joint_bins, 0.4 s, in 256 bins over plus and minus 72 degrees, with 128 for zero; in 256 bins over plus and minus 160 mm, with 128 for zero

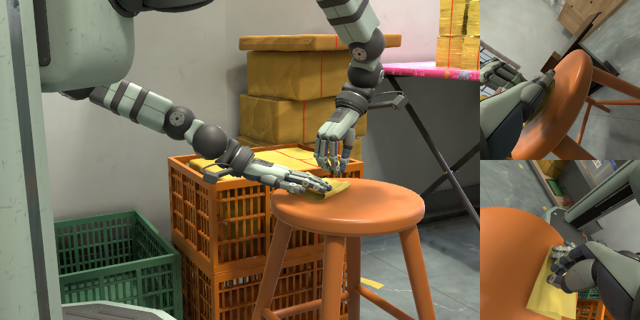R joints 109 22 -14 72 -24 -68 -156, 429 -373 500, 4 -2 -100, -85 53 -4, 5, tips 12 30 105, 18 48 105, 3 48 105, -11 48 102. L joints 58 -11 74 63 9 5 -116, 370 -285 425, 6 -36 -93, -11 93 -36, 25, tips 47 -87 62, 22 -121 81, 4 -129 86, -15 -122 81. Torso joints 410. Camera -587 -531 748, 92 33 -22, 33 -94 -2

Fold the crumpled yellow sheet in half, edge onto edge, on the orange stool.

128 128 128 128 128 128 128 15 128 128 128 128 128 128 128 128 128 128 128 128 126 126 127 123 125 125 127 78 128 128 128 128 128 128 128 128 128 128 128 128 128
